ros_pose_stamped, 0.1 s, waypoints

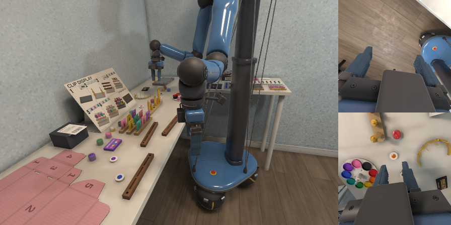R 454 -91 163, 7 1 -100, 93 -36 6, 33. L 307 677 146, 0 0 -100, 0 -100 0, 94. Base. Camera 373 1142 473, 1 -90 -43, -100 3 -7
right_pose: {position: {x: 0.4536, y: -0.0907, z: 0.1629}, orientation: {x: 0.824, y: 0.566, z: 0.031, w: 0.013}}
right_gripper: {position: 0.0330}
left_pose: {position: {x: 0.3071, y: 0.6767, z: 0.1462}, orientation: {x: -1.000, y: 0.000, z: 0.000, w: 0.000}}
left_gripper: {position: 0.0940}
base: {forward: 0.0000, left: 0.0000, turn_left: 0.000}

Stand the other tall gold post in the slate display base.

right_pose: {position: {x: 0.4519, y: -0.0618, z: 0.1604}, orientation: {x: 0.820, y: 0.571, z: 0.026, w: 0.006}}
left_pose: {position: {x: 0.3075, y: 0.6769, z: 0.1467}, orientation: {x: -1.000, y: 0.000, z: 0.000, w: 0.000}}
base: {forward: 0.0001, left: 0.0003, turn_left: 0.000}
